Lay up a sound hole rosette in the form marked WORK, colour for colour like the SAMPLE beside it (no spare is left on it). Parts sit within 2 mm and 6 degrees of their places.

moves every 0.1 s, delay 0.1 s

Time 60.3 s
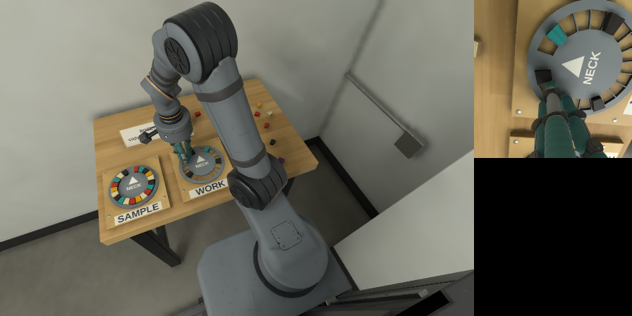C556 R458661359499600500596501472022e489545330 E478556

R506490501500497500500
R513492502500495500520
R527494503500492500500
R540494504500489500500
R547495504499489500500
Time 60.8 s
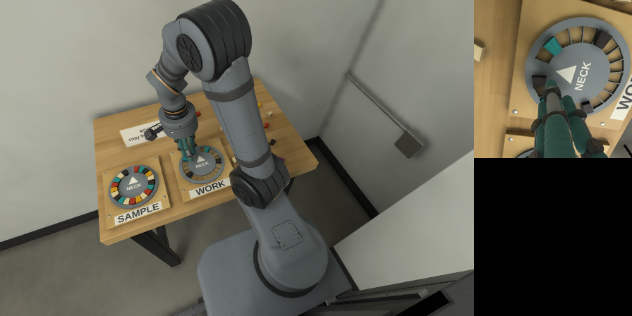C556 R464656359499600501598501479025e496543328 E478556

R548496504499491500500
R547498505500491499500
R547499505500491499500
R548499505500491499500
R548500504499492499500
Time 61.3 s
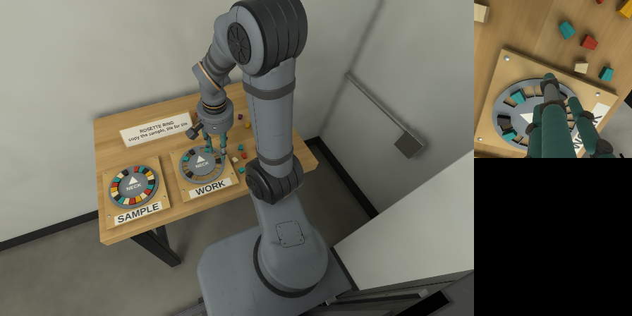C556 R493654362499600500600501500042e517539326 E478556

R547501504499491499500
R547502505500491499500
R546503505500490499500
R543504504500490499500
R530504503500492499500
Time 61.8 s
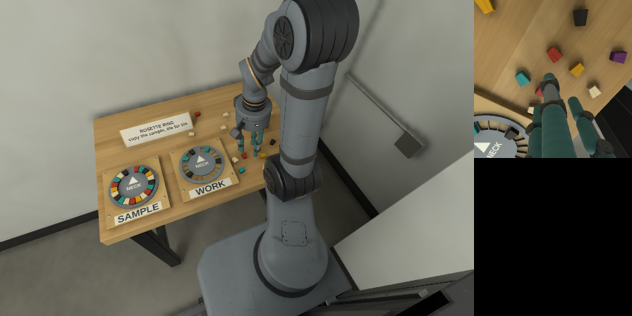C556 R516655364499600500599501516042e529539326 E478556

R516504502500494499500
R505503501500496499500
R501501500
hold
hold
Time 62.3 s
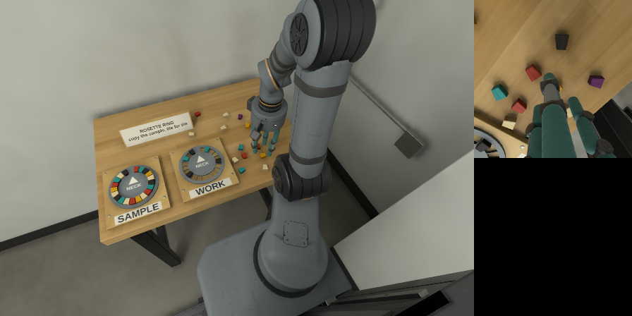C556 R525657365500600500597500526042e534539327 E478556

R500506497500501500488
R501512496
R501513497
R501512499
R500508500
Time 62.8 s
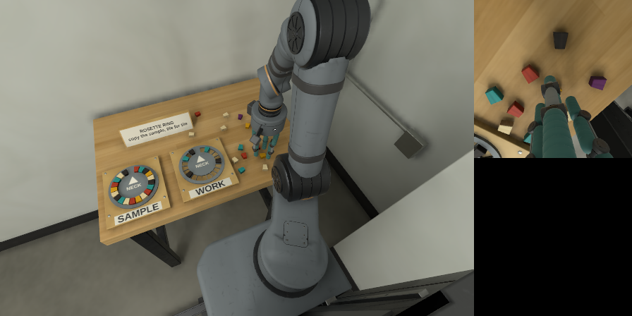C556 R525661364500600500597500525031e533540330 E478556

R500504500
R500502500
hold
hold
R500500500500500500483
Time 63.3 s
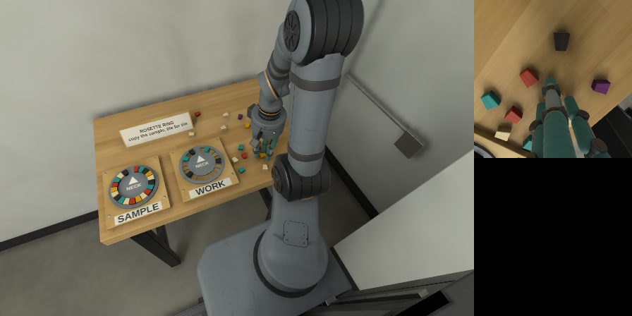C556 R525663364500600500597500525030e532541332 E478556

hold
hold
hold
hold
hold
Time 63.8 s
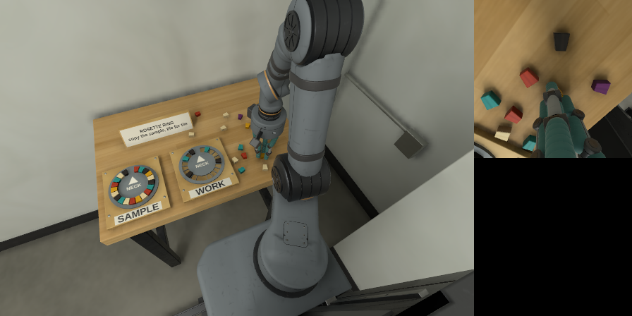C556 R525663364500600500597500525017e532541332 E478556

R500500500500500500494
hold
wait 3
R500494500
R499489500
R495486499500499501500
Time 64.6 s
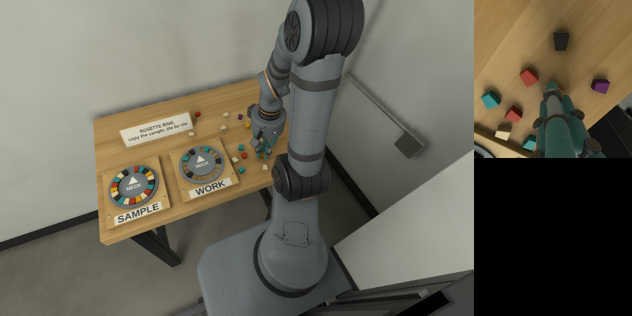C556 R525662364500600500597500525017e533540330 E478556

R489485498
R475485495499499502500
R461486491499499503500
R453490490499498503500
R452493490499498503500
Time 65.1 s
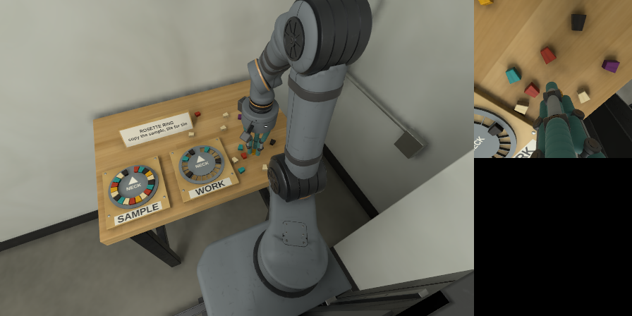C556 R512654361497600500596503527017e528538322 E478556

R452496490498499503500
R452498490499499504500
R452499490499498504500
R451499489
R451501490499499503500
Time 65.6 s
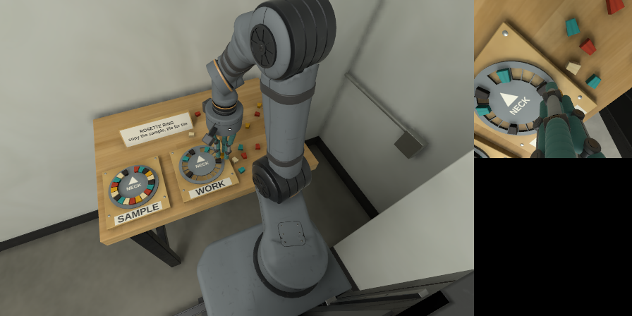C556 R485652356492600497595509530017e515539323 E478556

R452503490499498504500
R454504491500498504500
R457504491500499504500
R468506493500499504500
R481506496500499503500
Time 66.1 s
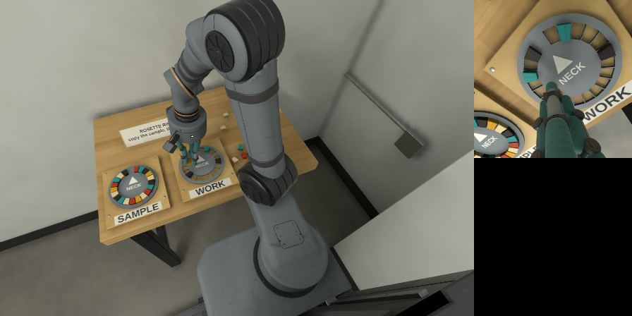C556 R461654350487599496594514532017e501541325 E478556

R492503499
hold
hold
hold
R500504501
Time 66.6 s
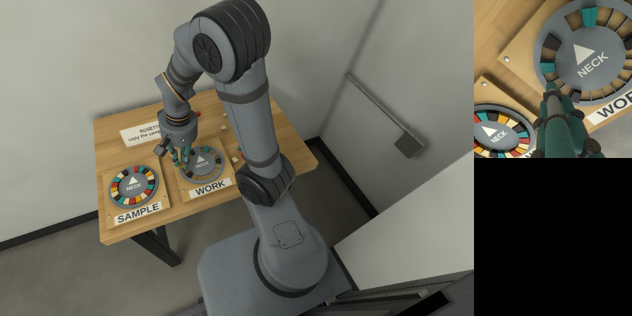C556 R457655350485599496593516533017e500541325 E478556

R500508500499500500500
R501509500
R501508500
R500505500
R501502500
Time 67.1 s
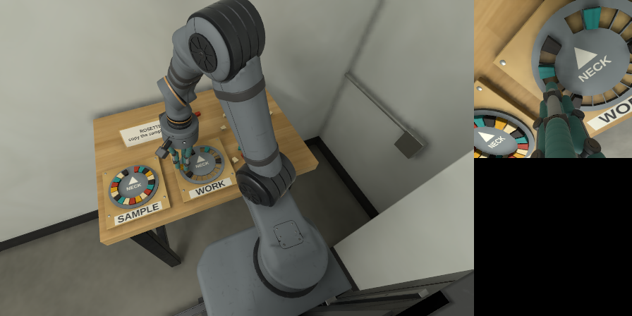C556 R457659350485599495593516532017e498542327 E478556

R502501501
R503500501
R503500500501500498500
R502501500502500496500
R500501500502500493500
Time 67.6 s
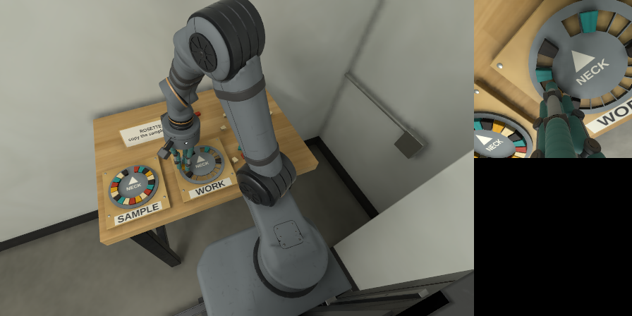C556 R458659350486599495593515533017e498542327 E478556

R499501500503500491500
R499502500503500492500
R499502500502500495500
R500502500501500497500
R499502500
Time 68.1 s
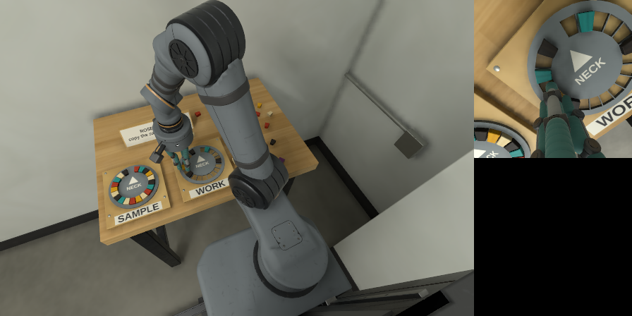C556 R458660350498600499594502533017e491543326 E478556

hold
hold
R500501500500500501510
R500501500500500500505
R500501500500500500500
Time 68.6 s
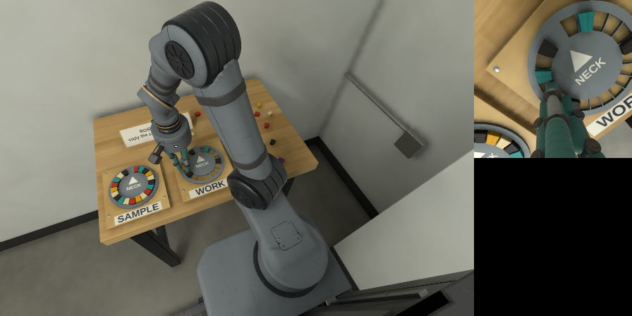C556 R458661350499600500594501533019e490543326 E478556

hold
hold
hold
R500495500
R500490500500501500500
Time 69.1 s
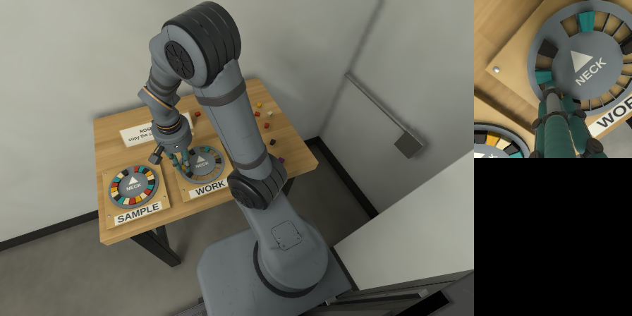C556 R458661350499600500594501533022e490544326 E478556

R503491502500503500500
R509494504500506500520
R523494509500511500500
R538493515500515500500
R546494518500516500500
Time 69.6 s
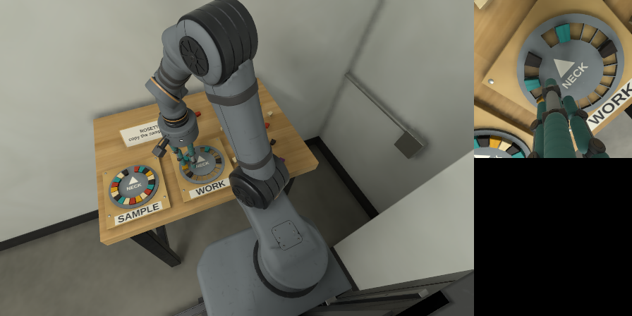C556 R465656353499600500598501520030e496542324 E478556

R547496519500515499500
R546498519500514499500
R547499518500514499500
R548499518500514499500
R547500519500513499500
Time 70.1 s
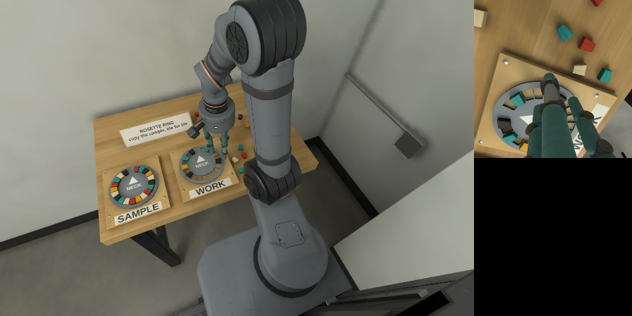C556 R494654364499600500599501490042e514539327 E478556

R547501519500514499500e527501510
R547502519500514499500e526502511
R545503518500515500500
R539504516500515500500
R525504510501512499500
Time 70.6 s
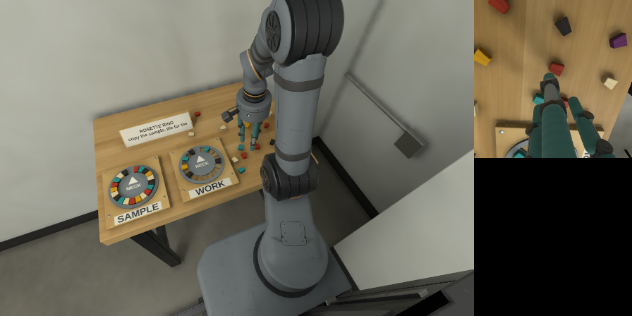C556 R518656374499600499593501463042e528541333 E478556

R512503505501508499500
R503502501
hold
hold
hold
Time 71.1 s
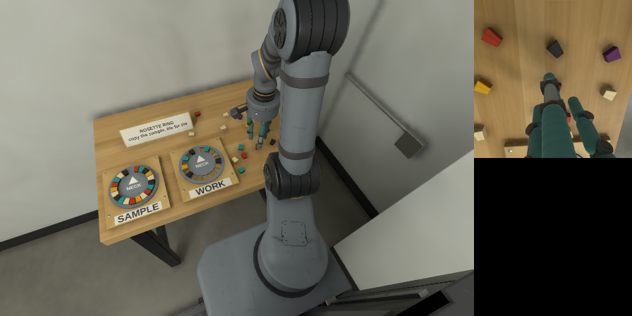C556 R521657375500600500590500456042e529541334 E478556

R500506498500499500488
R500512497500497500500
R500514498
R500512499
R500508499
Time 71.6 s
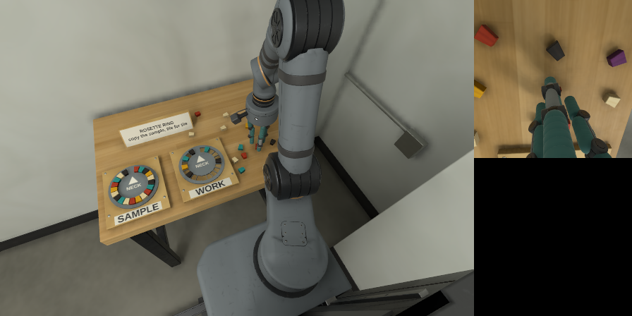C556 R521661374500600500591500459030e528542337 E478556

R500504500
hold
hold
R500500500500500500483
hold
hold
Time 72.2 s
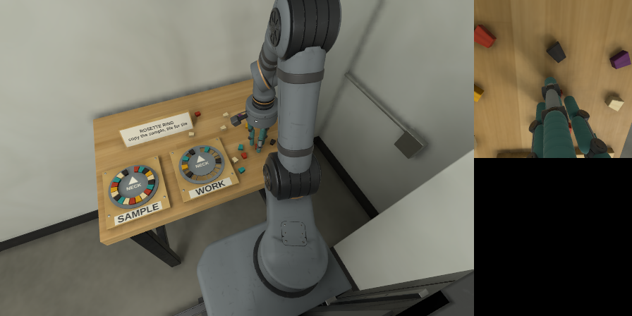C556 R521663374500600500591500459030e528543339 E478556

hold
hold
hold
R500500500500500500494
hold
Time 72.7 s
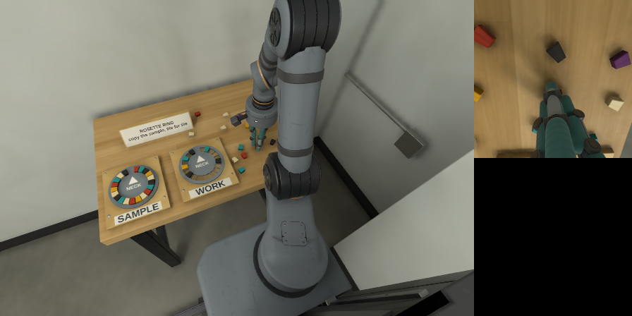C556 R521663374500600500591500459017e528543339 E478556

hold
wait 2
R500495499
R499489499500499500500
R497485498500495499500
R493484495499489498500
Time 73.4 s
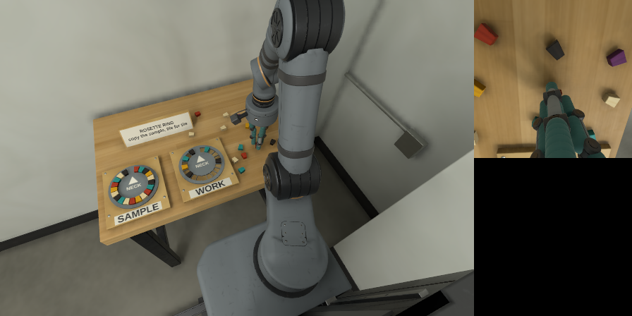C556 R521660374500600500592500460017e528542337 E478556

R481484486498481497500
R469484477497475497500
R463488472496473497500
R461494471496474497500
R461499471496475497500
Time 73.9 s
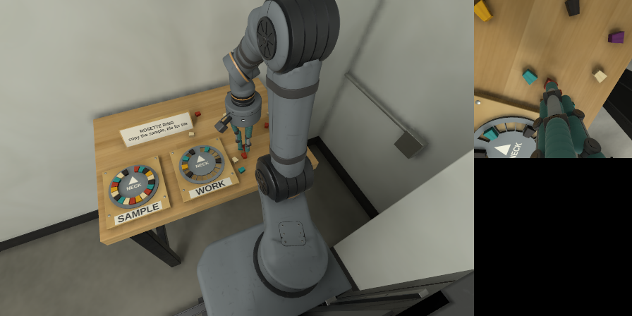C556 R507652364506600498600494500017e522539327 E478556

R462501471495474498500
R463504472494474498500
R467507475494474499500
R477507483496480499500
R489506492497487500500
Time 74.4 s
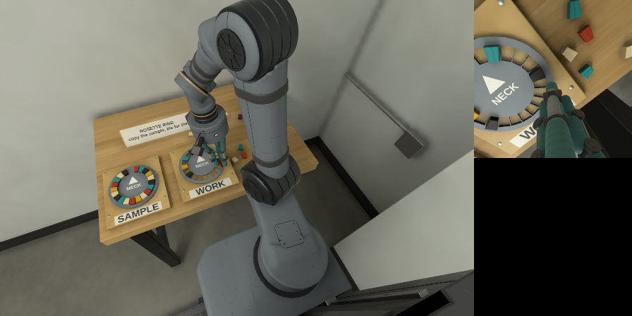C556 R487654348514599494586491550017e507540323 E478556

R497503498498494501500
R499501500499498501500
R500500500
hold
hold
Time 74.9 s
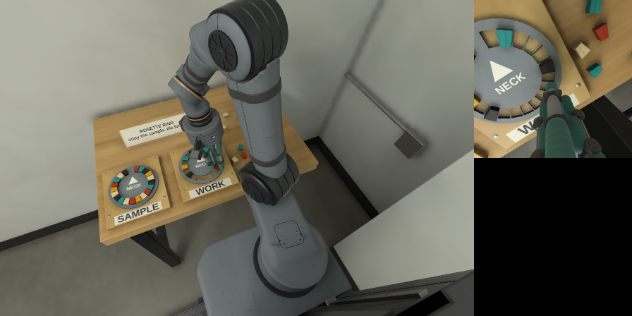C556 R486655348513599493583493555017e505540324 E478556

R500504500
R500508500
R500509501
R500508501
R500505500
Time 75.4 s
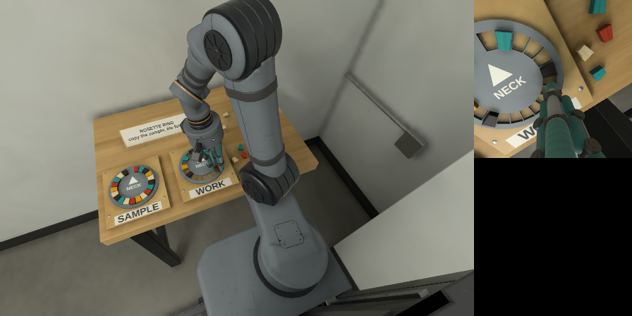C556 R486658348514599493583493555017e504541326 E478556

R499502500
R497500501
R496500502
R497500501501500502500
R498501501503500504500
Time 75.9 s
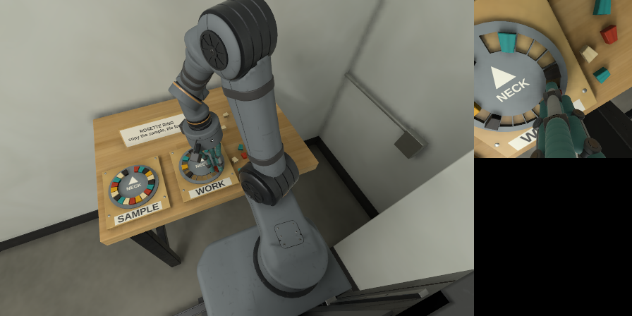C556 R485659348513599493583493555017e502541327 E478556

R500501500504500507500
R501501500504500509500
R501501500503500507500
R501501500502500505500
R500502500e507500502
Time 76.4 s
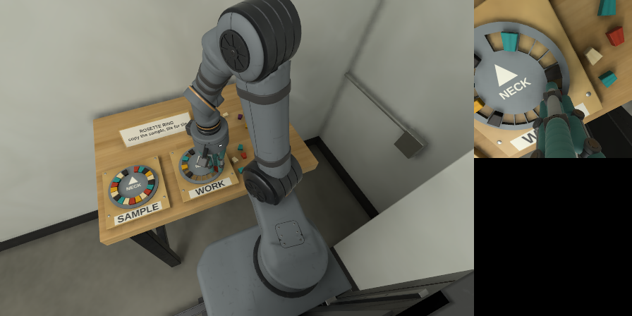C556 R485660348500600500584500555017e510539323 E478556

R500503500e503501505
R500502500
hold
hold
R500500500
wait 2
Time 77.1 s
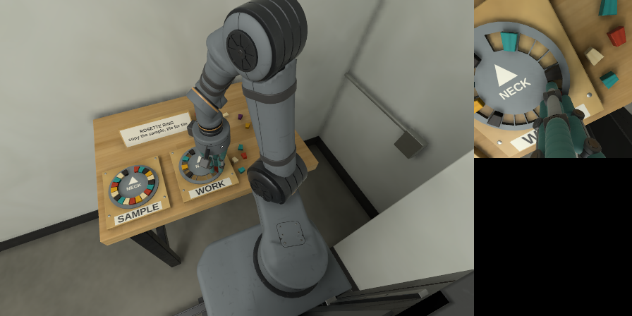C556 R485660348499600500584501555017e511539323 E478556

hold
R500500500500500500510
R500500500500500500505
hold
hold
hold
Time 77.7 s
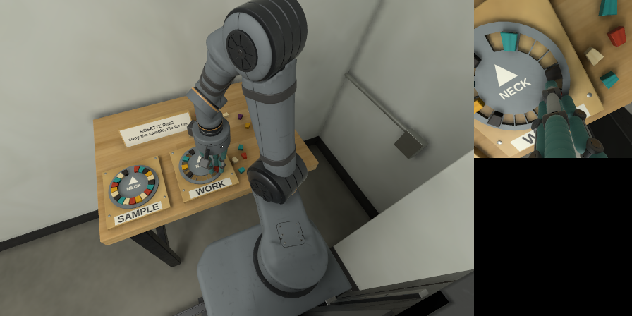C556 R485660348499600500584501555022e511539324 E478556

hold
R500496500
R501492501
R503491506500501500500e511499500
R507492513500503500520
R514493526499504500500
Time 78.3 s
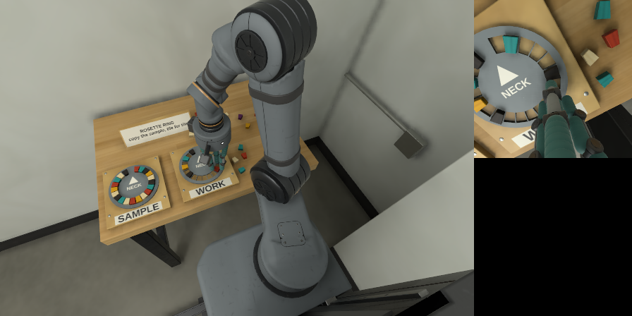C556 R487657351499600500585501553023e515539323 E478556

R519494538500505500500
R522496543500505500500
R522497543500505499500
R522498542501505499500
R521499542501505500500
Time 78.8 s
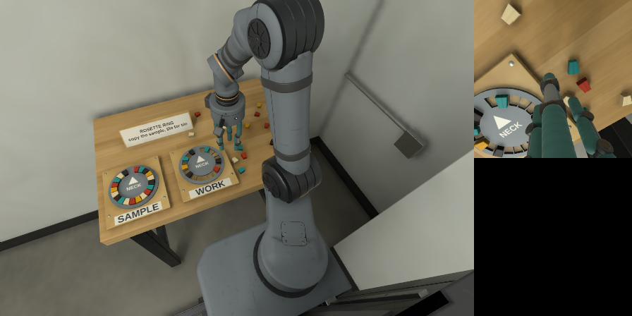C556 R498654373500600499589501545042e520542335 E478556

R522500543501505500500
R522501543501505500500
R521503542501505499500
R520504539501505499500
R514505529501504500500
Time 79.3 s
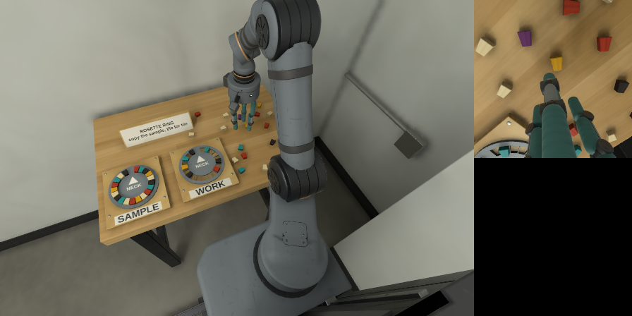C556 R510655396500600499593501536042e524549350 E478556

R508505518501503500500
R503503508
hold
hold
hold
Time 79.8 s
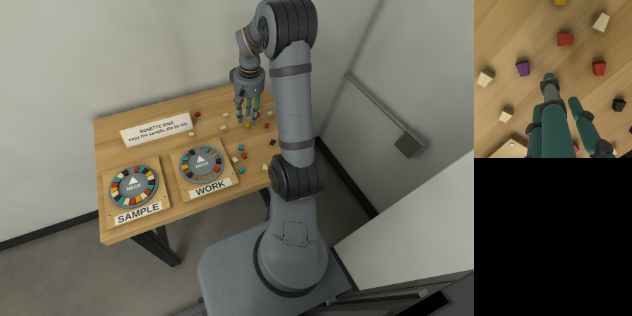C556 R512657401500600499594500533042e525551353 E478556

R501506499501501500488
R502512499501502500500
R502514499
R501512500
R500508500
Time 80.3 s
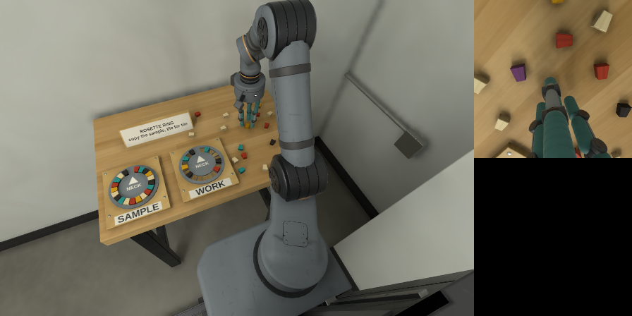C556 R513662400500600500595500532030e524552354 E478556

R500504499
hold
R500500500
R500500500500500500483
hold
hold
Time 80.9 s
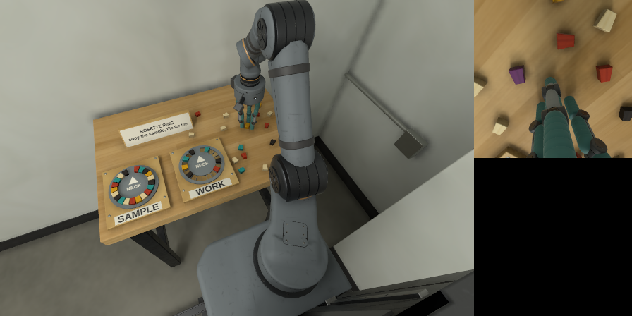C556 R513663400500600500595500532030e524553355 E478556

hold
hold
hold
R500500500500500500494
hold
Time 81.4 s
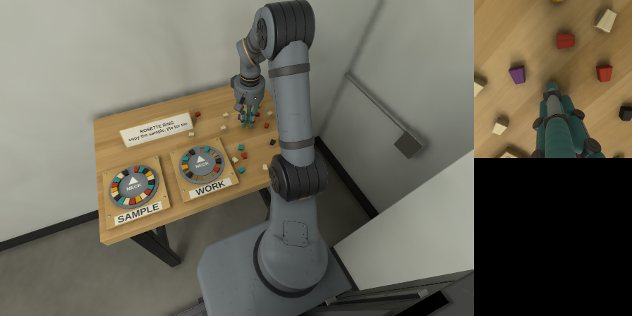C556 R513663400500600500595500532017e524553355 E478556

hold
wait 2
R500495500
R500489500
R498486498500503499500
R494485493501507499500
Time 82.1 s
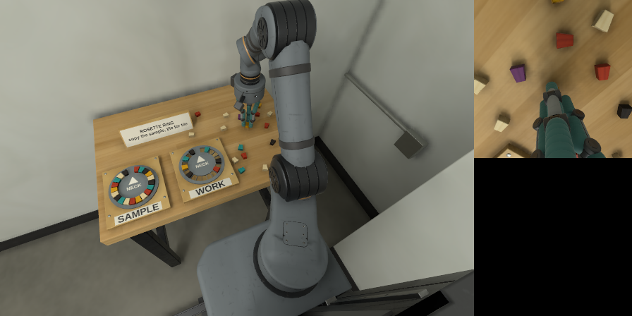C556 R513661400500600501595500532017e525552354 E478556

R484484481502512498500
R475483469503516497500
R469487463503517497500
R466493460503517497500
R466499459503518498500
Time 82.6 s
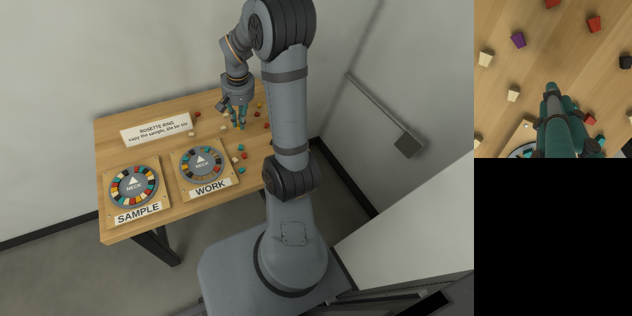C556 R503653388504600505600496509017e519544341 E478556

R467501460503518498500
R469504463503517498500
R473506468503516499500
R483507479502513499500
R492505490502508500500
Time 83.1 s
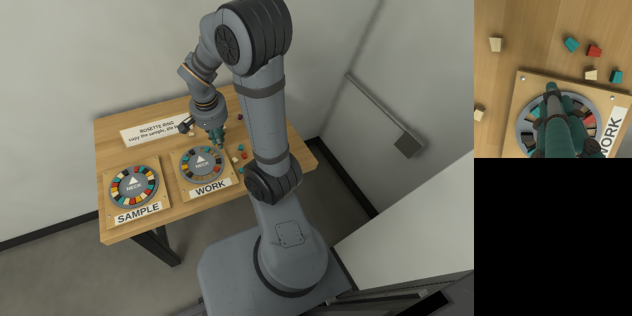C556 R485654366510599510596493474017e505541327 E478556

R498503497501504501500
hold
hold
hold
R499504500
